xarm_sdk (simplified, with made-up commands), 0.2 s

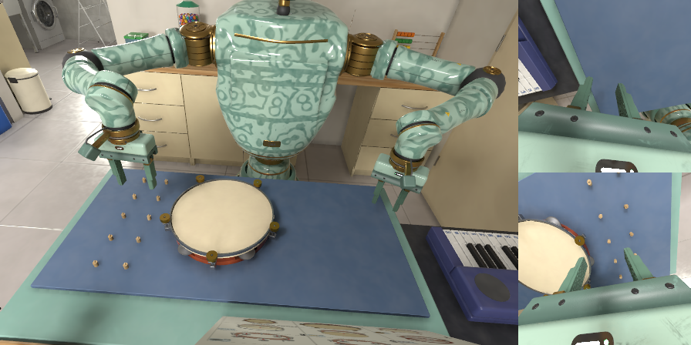R 484 -315 163, 1 1 -100, -10 -100 -1, 65. L 434 297 108, 0 0 -100, -47 -88 0, 41. Base. Camera 974 -22 603, -78 -1 -62, -6 100 5
right.set_servo_cartesian([483.7, -315.5, 163.1, -179.6, -0.6, -5.7])
right.set_gripper_position(506)
left.set_servo_cartesian([433.8, 297.3, 108.4, -179.9, -0.2, -28.3])
left.set_gripper_position(319)
base.move(0.0, 0.0, 0.0)

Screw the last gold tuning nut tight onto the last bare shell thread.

right.set_servo_cartesian([454.6, -362.1, 162.6, -180.0, -0.1, -1.3])
right.set_gripper_position(549)
left.set_servo_cartesian([433.8, 297.3, 108.5, -179.8, -0.2, -28.3])
